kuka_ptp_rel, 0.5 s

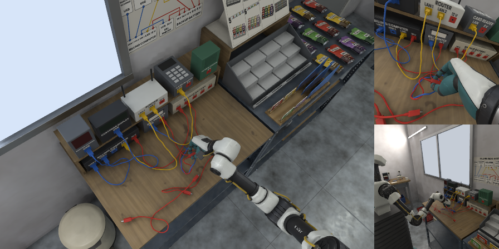R joints 19 26 105 21 -78 41, 545 -349 897, 17 30 -94, 88 -47 0, 1, tips 15 35 124, 17 58 126, 7 45 62, -10 44 55, -22 41 51. Torso joints 332. Base. Camera 327 85 1967, 26 -44 -86, -82 -57 5

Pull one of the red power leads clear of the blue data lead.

PTP_REL {A1 4.48, A2 5.33, A3 -6.97, A4 20.55, A5 1.44, A6 -21.76}
GRIP(0.0)
SET_thumb({thumb_x 2.9, thumb_y 9.0, thumb_z -5.0})
SET_index({index_x 2.1, index_y -9.3, index_z -6.1})
